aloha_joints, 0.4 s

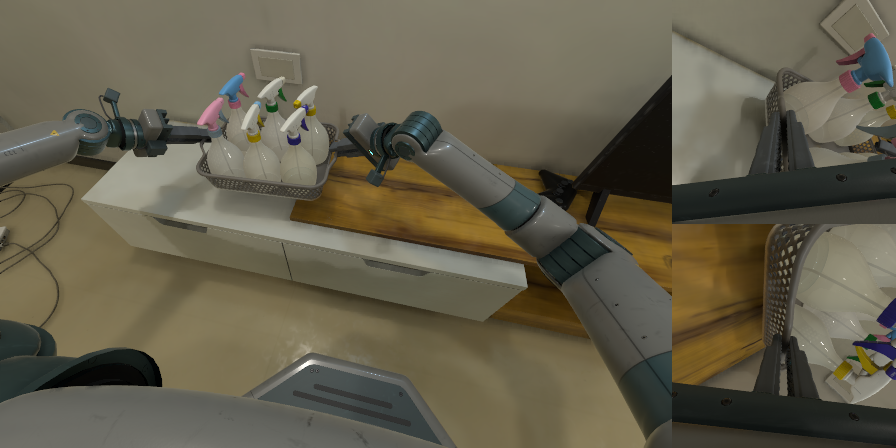R joints 58 15 -64 95 47 -54 80, 703 148 491, 45 67 -59, -4 68 73, 8. L joints 47 78 -62 93 -53 23 3, 683 492 490, 74 -46 -49, 5 -69 73, 8. Torso joints 259. Camera 126 19 975, 58 13 -81, 22 -97 0
[0.818, 1.365, -1.084, 1.615, -0.927, 0.396, 0.058, 0.07, 1.015, 0.254, -1.117, 1.652, 0.818, -0.950, 1.398, 0.07, 0.259]

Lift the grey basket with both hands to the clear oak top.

[1.090, 1.272, -1.395, 1.805, -1.614, 0.258, 0.806, 0.00, 0.994, 0.492, -1.072, 1.767, 0.959, -0.910, 1.302, 0.00, 0.260]
